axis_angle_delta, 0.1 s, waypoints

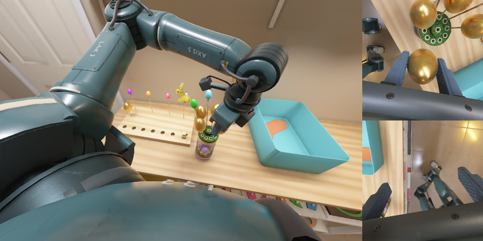R 409 -378 485, -1 0 -100, -70 -72 1, 110. L 367 101 315, 17 17 -97, 98 -17 14, 44. Base. Head 37 46. Camera 94 48 600, 56 42 -72, 60 -80 0

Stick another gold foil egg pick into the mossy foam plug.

right position: 0.1 0.1 -0.1; rotation: 0.53 -0.18 0.83 0.4
left position: 1.1 0.6 -0.6; rotation: -0.32 -0.80 -0.51 0.5; gripper: 3.9
base: 0.0 0.0 0.0
head: -0.6 0.0
